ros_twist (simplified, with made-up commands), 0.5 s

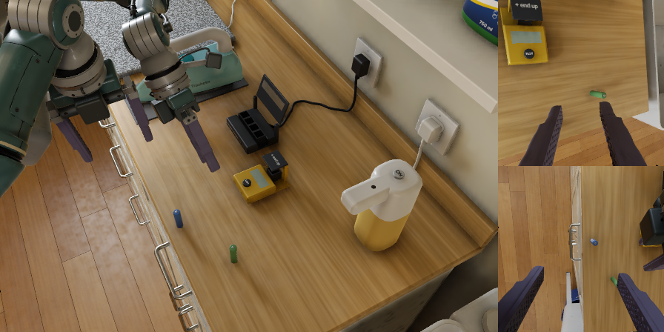R 288 43 283, 1 12 -99, 78 62 9, 80. L 384 139 168, 44 -22 -87, 61 -63 47, 40. Camera 614 -315 774, -20 59 -78, 95 30 -2

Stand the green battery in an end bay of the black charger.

right_twist: {linear: {x: 0.000, y: 0.000, z: 0.000}, angular: {x: 0.00, y: 0.00, z: 0.00}}
right_gripper: {position: 0.080}
left_twist: {linear: {x: 0.041, y: -0.082, z: -0.050}, angular: {x: 0.49, y: -0.54, z: -1.01}}
left_gripper: {position: 0.040}
